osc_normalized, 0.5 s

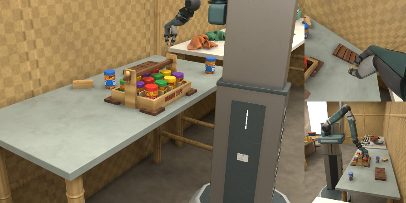R 166 488 194, -7 4 -100, 35 94 2, 3, tips 16 34 124, 16 60 125, 6 45 63. Base. Camera -1434 -246 572, 82 43 -37, 46 -89 -1

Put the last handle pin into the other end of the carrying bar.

[-0.519, -0.349, 0.193, 0.015, -0.014, 0.260, 1.00, 0.000, 0.000, 0.000, 0.000, 0.000, 0.000, 0.000, 0.000, 0.000, 0.000, 0.000, 0.000]
